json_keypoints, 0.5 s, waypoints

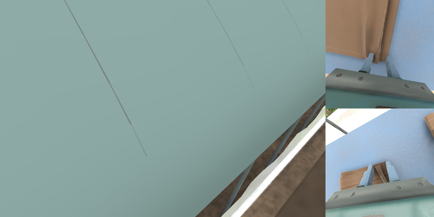R 695 -272 33, 61 -9 -78, -42 -88 -23, 36. L 248 -187 32, 1 0 -100, -44 -90 -1, 36. Base. Camera 811 -1339 1065, -30 69 -66, 91 42 2
{"right": {"points": [620.9, -262.0, 127.1, 706.3, -248.0, 39.5, 682.9, -296.7, 26.6]}, "left": {"points": [246.7, -187.4, 151.9, 235.8, -212.0, 31.7, 260.4, -162.2, 32.1]}, "base": [0.0, 0.0, 0.000]}

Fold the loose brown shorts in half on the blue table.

{"right": {"points": [599.4, -297.9, 150.2, 684.1, -285.6, 61.6, 660.6, -334.5, 49.7]}, "left": {"points": [242.1, -199.5, 172.5, 223.2, -240.9, 58.0, 247.6, -191.7, 49.7]}, "base": [-0.3, -0.4, 0.000]}
